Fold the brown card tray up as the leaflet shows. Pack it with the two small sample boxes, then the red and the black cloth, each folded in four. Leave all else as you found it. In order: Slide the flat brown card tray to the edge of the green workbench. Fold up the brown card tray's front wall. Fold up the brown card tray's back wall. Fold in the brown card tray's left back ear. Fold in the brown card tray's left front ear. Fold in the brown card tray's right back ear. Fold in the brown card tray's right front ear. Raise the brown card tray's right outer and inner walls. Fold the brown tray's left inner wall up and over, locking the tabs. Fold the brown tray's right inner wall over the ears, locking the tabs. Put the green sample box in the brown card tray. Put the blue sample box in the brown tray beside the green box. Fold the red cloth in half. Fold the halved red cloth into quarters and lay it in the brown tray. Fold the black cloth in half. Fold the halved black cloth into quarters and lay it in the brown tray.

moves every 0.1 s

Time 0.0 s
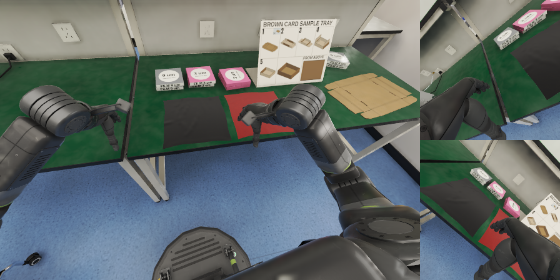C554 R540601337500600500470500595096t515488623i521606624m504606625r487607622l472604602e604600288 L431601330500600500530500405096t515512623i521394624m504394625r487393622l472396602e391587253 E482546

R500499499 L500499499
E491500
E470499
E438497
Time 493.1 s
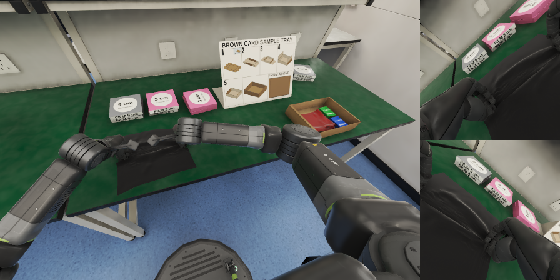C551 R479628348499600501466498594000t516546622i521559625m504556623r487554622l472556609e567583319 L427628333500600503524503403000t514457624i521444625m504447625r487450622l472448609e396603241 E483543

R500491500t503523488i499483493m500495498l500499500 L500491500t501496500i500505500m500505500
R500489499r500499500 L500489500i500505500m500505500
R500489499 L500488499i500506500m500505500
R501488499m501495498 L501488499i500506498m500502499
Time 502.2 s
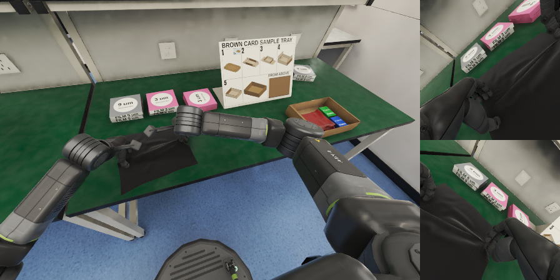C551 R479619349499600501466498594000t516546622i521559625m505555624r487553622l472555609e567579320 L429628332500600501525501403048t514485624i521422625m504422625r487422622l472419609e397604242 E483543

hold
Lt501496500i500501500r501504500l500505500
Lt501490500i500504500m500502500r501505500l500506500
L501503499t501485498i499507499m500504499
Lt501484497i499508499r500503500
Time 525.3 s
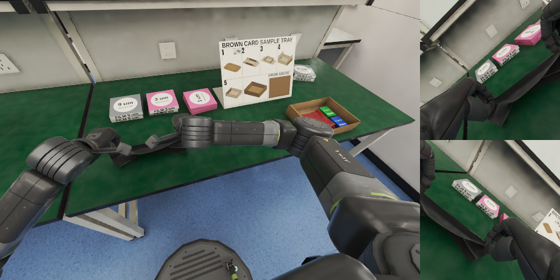C551 R481610343493598519464480591000t516547622i522559626m504554624r487552622l473554609e572578320 L430609326495598520521521404000t517450620i520438626m504444624r488446621l472445609e392601239 E483543

R504509488504500501500 L504509488504500501500
R504509488504500502500 L504509488505500501500
R505509488504500502500e506507496 L504509488505500501500
R505509488505500502500e505506496 L504510488505500501500
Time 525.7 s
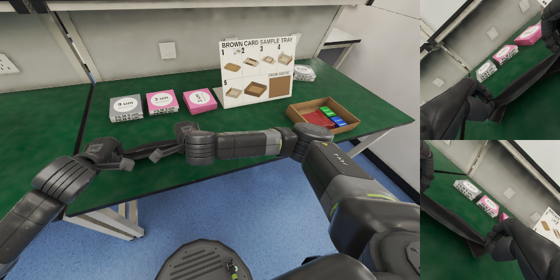C551 R483613339490596524464474590000t516547622i522559626m504554624r487552622l473554609e574581318 L432613321494596526521527406000t517450620i520438626m504444624r488446621l472445609e391603231 E483543

R504510488505500502500 L504510489505500501500
R504510489505500502500 L504510489505500501500
R504510489505500502500 L504509489505500501500
R504510488504500502500 L504509488505500502500
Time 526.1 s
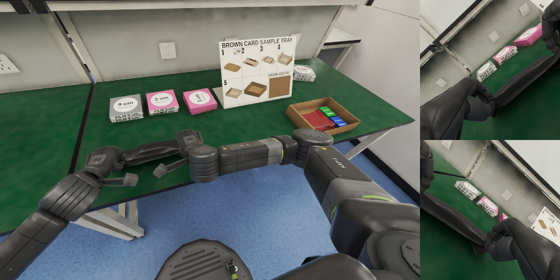C551 R484618335488594531465467588000t516547622i522559626m504554624r487552622l473554609e576585316 L433617318493594533521533408000t517450620i520438626m504444624r488446621l472445609e392605224 E483543

R504510488504500502500 L504509488505500502500
R504509488505500501500 L504510488505500501500
R505509488505500502500 L504510489505500501500
R504509488505500502500 L504510489505500501500
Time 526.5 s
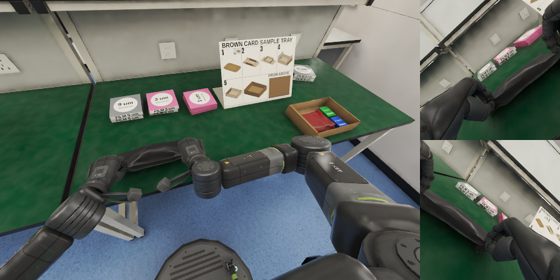C551 R485621330485592537466460585000t516547622i522559626m504554624r487552622l473554609e577589314 L434622314491592539520540410000t517450620i520438626m504444624r488446621l472445609e392607217 E483543

R504510488505500502500 L504509488505500501500
R504510488505500502500e502508495 L504509488505500501500
R504509489505500502500 L504509488505500501500e501501482
R504508491504500502500 L504508490504500501500e501500485
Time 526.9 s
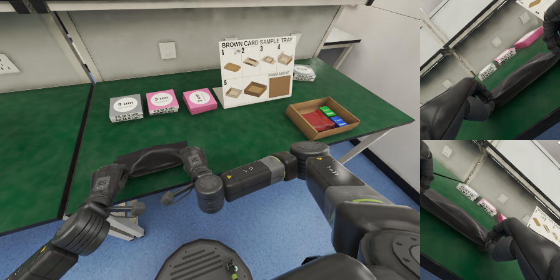C551 R487625327483589543467454582000t516547622i522559626m504554624r487552622l473554609e578592311 L436625309490589545519546413000t517450620i520438626m504444624r488446621l472445609e393608209 E483543

R503505493503500501500 L503505492503500501500e501500489
R502502495 L502502496
L501501498501500500500
L501499500
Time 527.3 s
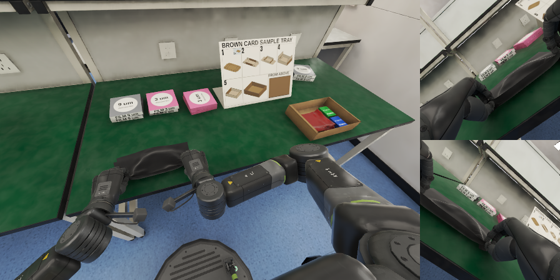C551 R487626325482588544468452582000t516547622i522559626m504554624r487552622l473554609e579594310 L436627308490588547519548414000t517450620i520438626m504444624r488446621l472445609e393608206 E483543

hold
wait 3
R500499501 L500500500
hold
hold
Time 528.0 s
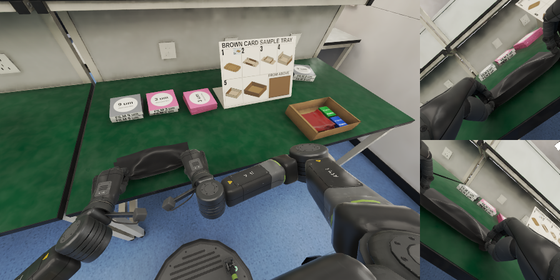C551 R487626325482588544468452582000t516547622i522559626m504554624r487552622l473554609e578594310 L436627308490588547519548414000t517450620i520438626m504444624r488446621l472445609e393608206 E483543

hold
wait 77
R500499500499500500500 L500498500499500500500
R500499500497500499500 L500498500497500500500i500520493
R500499500495500498500t501515493i498485495m500497499r500502500l500501500 L500498501495500499500t501488494i500516495m501504498r500499500l500498500
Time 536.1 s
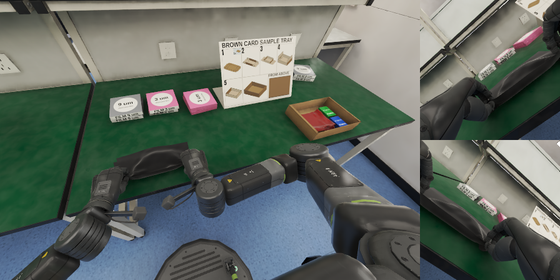C551 R487627325483589542467455583000t516547622i522559626m504554624r487552622l473554609e578594311 L436627308490589545519546413000t517451621i522439626m504444624r488446621l472445609e393608207 E483543

R500499500494500498500t500500499i499493498m500501500r500505500l499505500 L500499501494500499500t499503501i500508498m500499500r500496500l500495500
R500499501493500497500t499486502i499502499m500508501r500507499l500508500 L500498501492500499500t498517503i499499499m500494501r500492500l500494500
R500499501492500497500t499488502i500499499m500505501r500505500l500505500 L501498501491500498500t498515503i499502499m500496501r500496500
R500499501492500497500t499483502i500506500m500509501r500508500l500507500 L501498501491500498500t498519503i500494500m500492501r500493500l500493500
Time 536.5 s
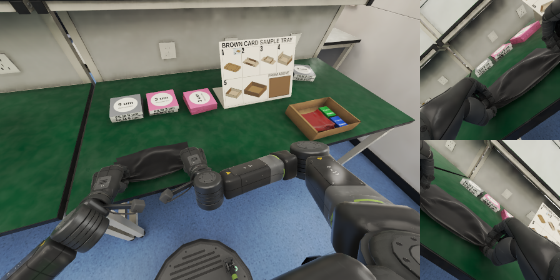C551 R487627325487593533466464587009t515536624i521559625m504560625r487559621l473561609e578592312 L436626309492593535520536409010t515465624i521440625m504440625r488440621l472438609e393608212 E483543

R500499501492500497500t500493501i500503500m500503500r500505500l500504500 L500500501492500498500t499507501i500497500m500497500r500497500l500496500
R500499501492500497500t500492500i500508500m500507500r500508500l500508500 L500500501492500498500t500507500i500492500m500493500r500492500l500492500
R500498501492500497500t500498500i500503500m500502500r500503500l500504500 L500499500492500498500t500501500i500498500m500498500r500497500l500497500
R500498500493500497500t500493500i500508500m500507500r500507500l500508500e498493505 L501498500492500499500t500506500i500493500m500494500r500493500l500493500
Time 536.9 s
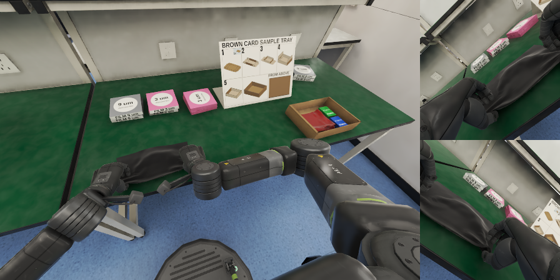C551 R487627325491597523464475590023t515527624i521566625m504566625r487566621l472568609e577591313 L436627308495597524521525405024t515473624i521434625m504434625r488433621l472431609e392607216 E483543

R500498500494500498500t500492500i500508500m500508500r500508500l500508500 L501498500493500499500t500508500i500493500m500493500r500493500l500492500
Lm500493500
hold
R501499499
hold
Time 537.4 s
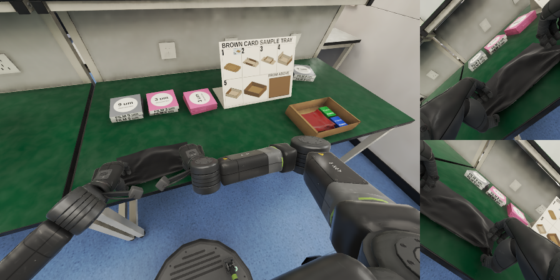C551 R487627326492598519464480591039t515520624i521574625m504574625r487574622l472576609e577589314 L436627308495598519521520404039t515480624i521427625m504426625r488426621l472424609e392607219 E483543

hold
hold
R501500498497500498500 L500499498497500500500
R500500497494500497500 L500500497494500499500
R499500496491500496500 L500500496491500498500
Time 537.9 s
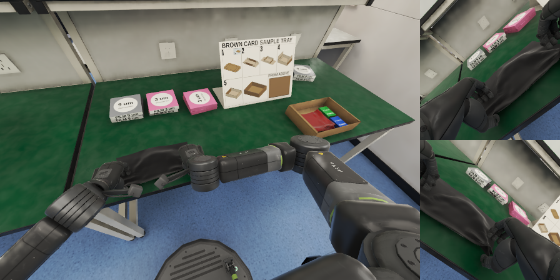C551 R487627325495599514464485592039t515520624i521574625m504574625r487574622l472576609e576589314 L436627308496599515521515403039t515480624i521427625m504426625r488426621l472424609e392607221 E483543

R499501495490500496500 L500500494490500497500
R500500493492500496500 L499499492492500498500
R500499490 L499500490495500499500
R499499489498499499500 L499500489
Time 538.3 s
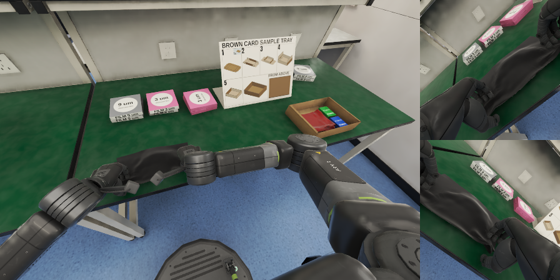C551 R487628321499600505463495593039t515520624i521574625m504574625r487574622l472576609e574589315 L436628304499600505522505403039t515480624i521427625m504426625r488426621l472424609e392606222 E483543

R499499488 L500499488498500500500
R499499488499500500500 L499499488
R499499489499500500500e495500501 L499499490499500500500
R499500491498500499500 L499499491499500499500
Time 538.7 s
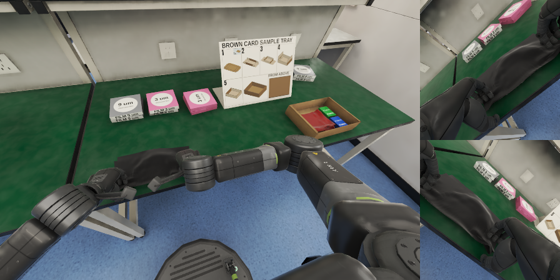C551 R486628317499600503463497593039t515520624i521574625m504574625r487574622l472576609e572590315 L435628300499600503522504402039t515480624i521427625m504426625r488426621l472424609e390605219 E483543

R500499493 L500498493498500499500e495495497
R500497494 L500497494e496495500
R500494495499500500500 L500495496
R500491497 L500492497499500500500
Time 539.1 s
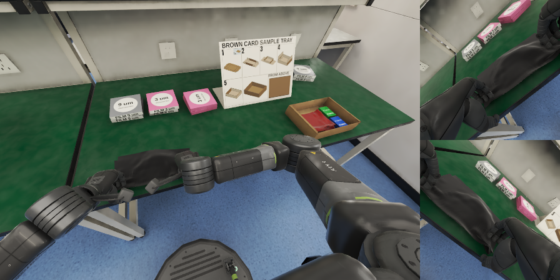C551 R486627315500600501463499593039t515520624i521574625m504574625r487574622l472576609e570589315 L435627298500600502522502402039t515480624i521427625m504426625r488426621l472424609e389603219 E483543

R500489498499500500500 L500489497
R501489498499500499500 L501489498499500500500
R501491499 L501491499
L501494500
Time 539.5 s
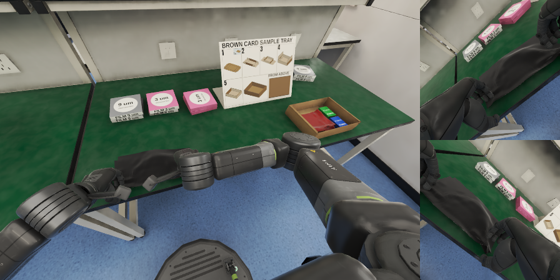C551 R486623315501600500463500593039t515520624i521574625m504574625r487574622l472576609e569588316 L435623298500600500522500402039t515480624i521427625m504426625r488426621l472424609e389603221 E483543

hold
hold
hold
R501493504500498501500 L501495500500503500500
R502487509500495501500i500501500m500501500r500501500l500501500 L500490500500506500500i500499500r500499500
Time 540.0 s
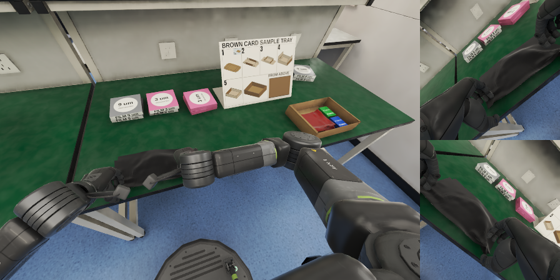C551 R486622316500600500461500592039t515520624i521574625m504574625r487574622l472576609e570588316 L435622298500600500520500402039t515480624i521427625m504426625r488426621l472424609e388602221 E483543

R504481516500491501500 L500485501500510500500
R504480520500488501500t500499500l500501500 L500482501500513500500t500501500i500499500m500499500r500499500l500499500
R501484520500487501500 L501483502500514500500
R497489516500487501500 L500487502500514500500
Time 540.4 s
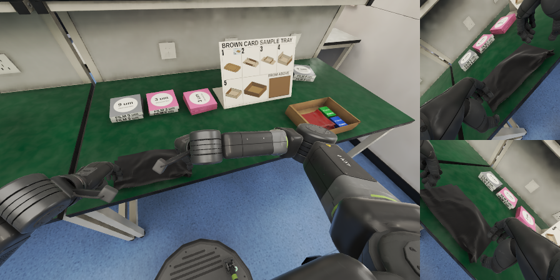C551 R486615323500600500447500585041t515519624i521575625m504575625r487575622l472577609e576582318 L435616299500600500503500400040t515481624i521426625m504425625r488425621l472423609e385598222 E483543

R494494513500487500500 L500492503500514501500
R494496513500487500500i500501500r500501500l500501500 L500495502501515501500i500499500r500499500
R494497512500487500500 L502496502501515502500
R494497511500487501500e505491502 L502496502501515502500
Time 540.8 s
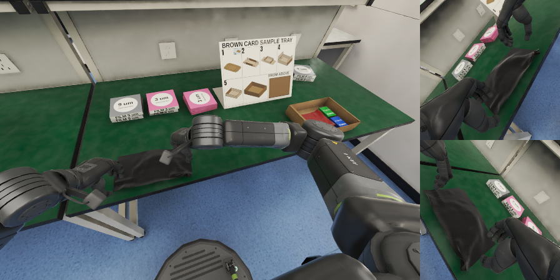C551 R484614328500600500433500574041t515519624i521575625m504575625r487576622l472578609e578579318 L435614300498600501483501401041t515481624i521425625m504425625r488424621l472423609e382594221 E483543

R494496511500487501500 L502497503501514502500
R494497511500487501500t500499500m500501500 L502497503501514501500t500501500m500499500l500499500
R494497510501487500500 L503497503501514501500
R494497510501487500500 L504497503501514501500
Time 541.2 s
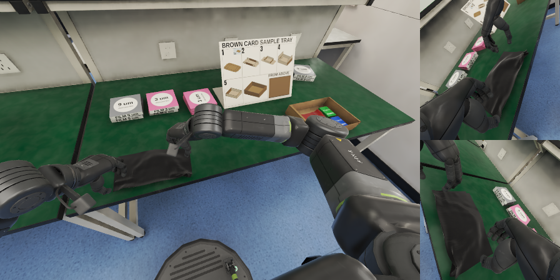C551 R481613333500600500421500561042t515518624i521575625m504576625r487576622l472578609e579576319 L435613301496600503464501407042t515482624i521425625m504424625r488424621l472422609e381592221 E483543

R493498509500487500500 L504497503501514502500
R493498508500487501500r500501500l500501500 L504498503501514502500i500499500r500499500
R493498508500487501500 L504498504501515502500
R494498507500487501500 L505498504501515501500
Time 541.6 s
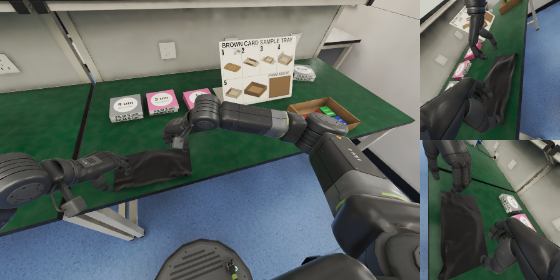C551 R478613336500600500411500546042t515518624i521575625m504576625r487577622l472579610e578574320 L437613303494600505446501416043t514482624i521424625m504424625r488423621l472422609e380591223 E483543

R494498507500487500500 L505498504501514501500
R494498506500487500500t500499500i500501500m500501500 L505498503501514502500t501501500m500499500l500499500
R493498505500487500500 L506498503501514502500
R494499505500487500500 L506498503501515502500t500501500
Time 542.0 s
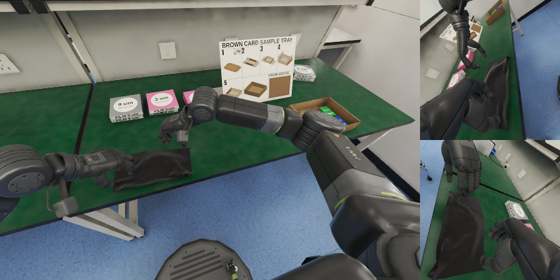C551 R475613338500600499404500529044t515517624i521576625m504577625r487577622l472579610e576573321 L439613305493599507431501428044t515483624i521424625m504423625r488423621l472421609e381590226 E483543

R494499505501487501500 L506498504501515501500
R493499504500487501500i500501500r500501500l500501500 L506499504501514501500t500501500i500499500r500499500l500499500
R491499502500487500500 L507499504502514501500
R490499501500487500500t500499500m500501500l500501500 L508500504502514501500
